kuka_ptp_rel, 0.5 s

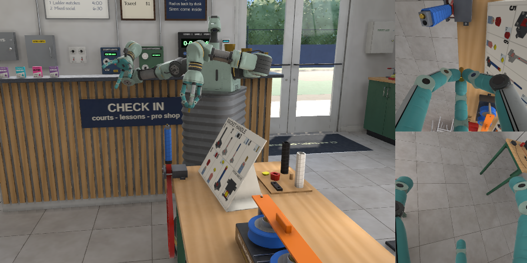R joints -13 76 56 141 -131 102 -81, 391 -410 441, 81 7 -59, 3 -100 -8, 142, tips 0 -82 147, 71 41 147, -71 41 147. L joints 96 27 -80 98 124 -116 81, 548 93 347, 24 -5 -97, -85 46 -24, 4, tips 0 11 146, 8 -5 146, -9 -5 147. Torso joints 429. Base. Camera 1853 718 598, -88 -40 -25, -41 91 -1

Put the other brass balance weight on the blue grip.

R: PTP_REL {A1 -0.15, A2 -0.24, A3 -0.19, A4 0.52, A5 -0.37, A6 -0.09, A7 0.31}
L: PTP_REL {A1 -3.57, A2 -15.21, A3 -2.71, A4 -19.97, A5 3.91, A6 -2.43, A7 -3.37}
L: GRIP(0.0)
L: SET_index({index_x 1.0, index_y 0.3, index_z 0.3})
L: SET_middle({middle_x -0.1, middle_y 1.2, middle_z -0.4})
SET_torso({t1 3.1})
